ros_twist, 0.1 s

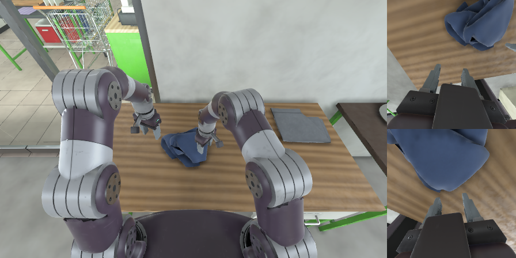R 478 -55 314, 1 0 -100, 73 -68 0, 52. L 471 181 436, 0 1 -100, -42 -91 -1, 52. Base. Head 0 52. Camera 19 0 1039, 62 0 -79, 0 -100 0

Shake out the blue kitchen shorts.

right_twist: {linear: {x: 0.011, y: -0.008, z: -0.023}, angular: {x: 0.05, y: 0.05, z: 0.57}}
right_gripper: {position: 0.052}
left_twist: {linear: {x: 0.027, y: -0.077, z: -0.097}, angular: {x: 0.02, y: -0.02, z: -0.32}}
left_gripper: {position: 0.052}
cmd_vel: {linear: {x: 0.000, y: 0.000}, angular: {z: 0.00}}
head: {pan: 0.00, tilt: 0.00}
